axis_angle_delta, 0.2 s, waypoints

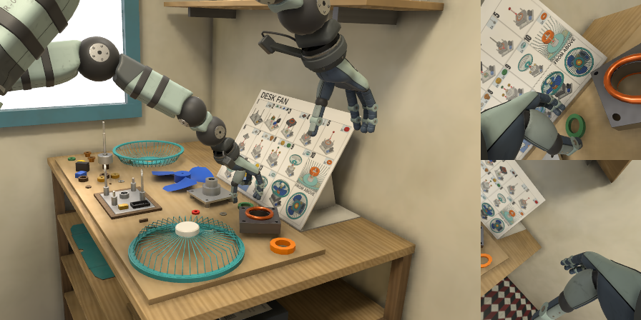R 621 -262 311, 0 0 -100, 100 0 0, 81, tips 13 -10 103, 18 89 104, 3 90 105, -11 90 102. L 697 114 42, 0 0 -100, -100 0 0, 52, tips 13 -8 105, 20 -72 106, 5 -72 105, -9 -34 55. Base. Camera 122 -782 469, 50 81 -30, 86 -52 4

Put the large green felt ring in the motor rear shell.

right position: 0.0 0.0 0.0
left position: 0.0 0.0 -1.3; rotation: 0.60 -0.50 -0.63 0.1; gripper: 5.2; thumb: 0.0 0.0 0.0; index: 0.0 0.0 0.0; middle: 0.0 0.0 0.0; ring: 0.0 0.0 0.0
base: 0.0 0.0 0.0
